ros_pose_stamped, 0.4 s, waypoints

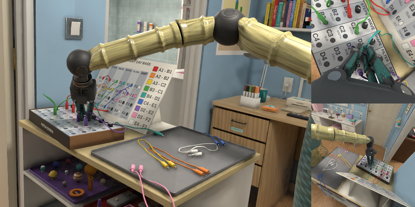R 948 74 898, 39 -35 -85, -66 -75 1, 16. Base. Camera -20 678 1217, 69 -68 -23, -69 -72 8
pose: {position: {x: 0.9483, y: 0.0740, z: 0.8985}, orientation: {x: 0.902, y: -0.337, z: 0.251, w: 0.099}}
gripper: {position: 0.0155}
base: {forward: 0.0000, left: 0.0000, turn_left: 0.000}

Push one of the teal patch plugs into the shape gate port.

pose: {position: {x: 0.9512, y: 0.0715, z: 0.9080}, orientation: {x: 0.930, y: -0.346, z: 0.117, w: 0.043}}
gripper: {position: 0.0134}
